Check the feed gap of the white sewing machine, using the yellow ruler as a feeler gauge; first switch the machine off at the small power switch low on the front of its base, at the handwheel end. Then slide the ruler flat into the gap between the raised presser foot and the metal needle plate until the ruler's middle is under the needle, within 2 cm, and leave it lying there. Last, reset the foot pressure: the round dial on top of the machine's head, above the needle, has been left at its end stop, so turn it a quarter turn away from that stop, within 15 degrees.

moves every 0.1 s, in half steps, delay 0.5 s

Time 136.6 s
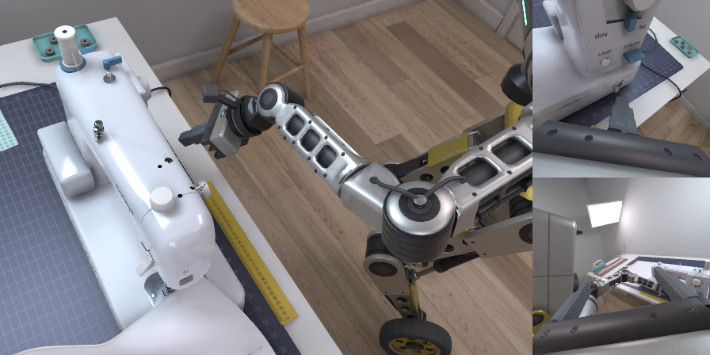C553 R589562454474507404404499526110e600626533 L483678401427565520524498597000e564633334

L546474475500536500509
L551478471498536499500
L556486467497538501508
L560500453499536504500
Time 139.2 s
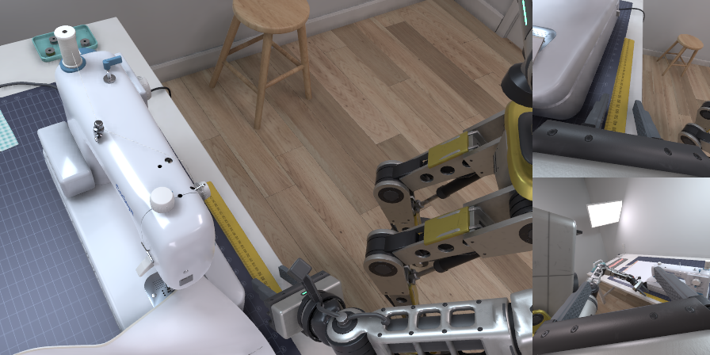C553 R589562454473507404404499527110e600626533 L523694342455560566585507552043e605618301

L500512500
L500500500
hold
hold
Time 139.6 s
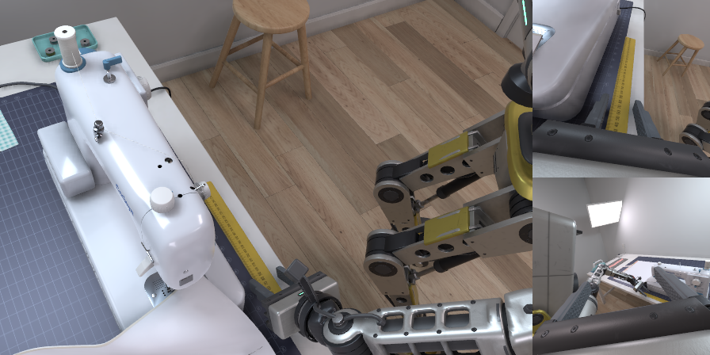C553 R589562454473507404404499527110e600626533 L522696343455560566585507552043e604619302

hold
hold
hold
L500500500500500500481
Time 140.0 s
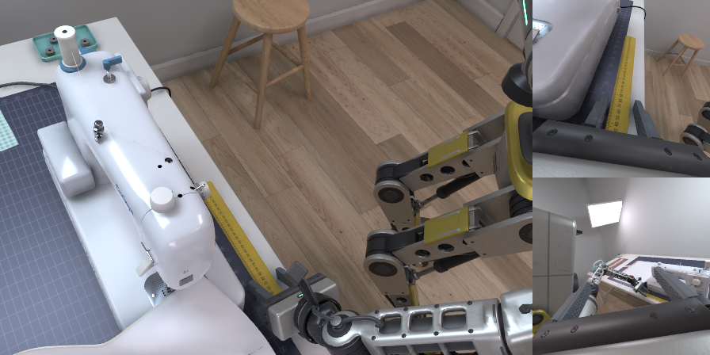C553 R589562454473507404404499527110e600626533 L522697343455560567585506552043e603620302

hold
hold
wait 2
L500490500
L502472501
